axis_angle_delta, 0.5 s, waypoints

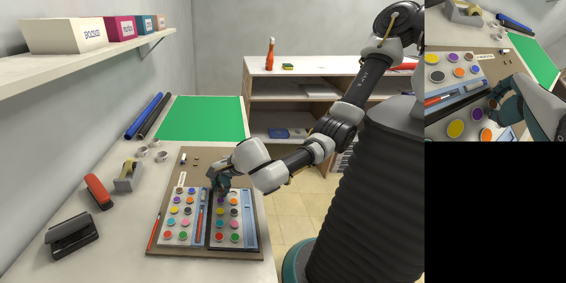R 502 -346 885, 0 0 -100, -9 -100 0, 17, tips 15 29 124, 24 62 125, 7 62 126, -11 42 56, -22 42 51. Base. Camera 820 43 1374, -50 -69 -52, -80 60 -1

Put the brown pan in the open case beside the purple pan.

position: -0.2 -0.2 1.5; rotation: 0.90 0.37 0.22 0.1; gripper: 2.4; thumb: 0.0 -0.4 0.0; index: 0.0 0.5 0.0; middle: 0.0 0.6 0.0; ring: 0.0 -0.1 0.1; little: 0.1 0.0 0.0
base: 0.0 0.0 0.0
